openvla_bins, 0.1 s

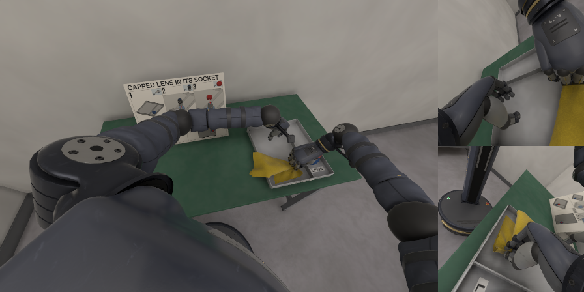R 341 96 671, 0 56 83, -98 17 -11, 0, tips 17 36 123, 22 48 125, 4 43 123, -12 47 121, -27 49 109. L 262 -45 711, -3 48 88, -85 45 -28, 36, tips 15 -21 124, 21 -71 125, 4 -72 125, -13 -73 122, -27 -75 109. Base. Head 36 56. Camera 636, 0 -56 -83

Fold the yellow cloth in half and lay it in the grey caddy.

128 128 128 128 128 128 0 128 128 128 128 128 128 128 128 128 128 128 128 128 128 128 122 137 123 125 123 117 95 128 128 128 128 128 128 128 128 128 128 128 128 128 128 128 128 128 128 128 128
